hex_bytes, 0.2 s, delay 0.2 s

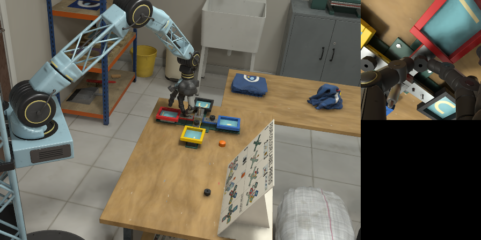R 94 1045 1813, 1 100 -3, -49 4 87, 20, tips 0 -23 175, 30 98 175, 0 20 177, -30 97 175. Base. Camera 1117, 4 52 85, 100 -7 0

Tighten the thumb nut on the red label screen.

7FB807809805828CE0F738007F480E800800800800811802800800800800800800
